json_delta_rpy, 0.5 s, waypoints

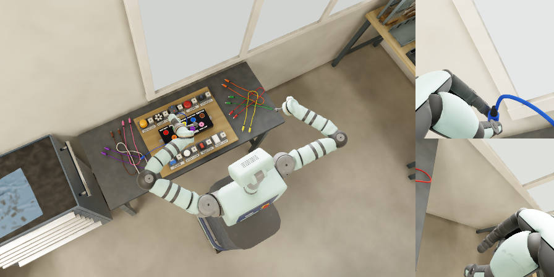R 358 -501 1061, -17 -19 -97, 77 -64 0, 11, tips 13 23 104, 13 55 105, 5 37 63. L 576 145 1131, 48 -21 -85, -84 -38 -39, 1, tips 13 -29 104, 13 -48 106, 5 -38 53. Base. Camera -54 407 2694, 26 -22 -94, -47 -88 7

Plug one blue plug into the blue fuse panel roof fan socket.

{"right": {"position": {"x": -0.2, "y": 0.0, "z": 0.0}, "thumb": {"thumb_x": -0.1, "thumb_y": -0.4, "thumb_z": 0.1}, "index": {"index_x": 0.3, "index_y": 0.3, "index_z": 0.4}, "middle": {"middle_x": -0.1, "middle_y": 0.0, "middle_z": 0.2}}, "left": {"position": {"x": 15.4, "y": -86.3, "z": -100.5}, "rotation": {"roll": -18.5, "pitch": 7.6, "yaw": -11.4}, "grip": 0.00, "thumb": {"thumb_x": 4.3, "thumb_y": -23.2, "thumb_z": -10.2}, "index": {"index_x": 4.5, "index_y": 23.5, "index_z": -10.8}, "middle": {"middle_x": 0.0, "middle_y": 0.0, "middle_z": -0.1}}}
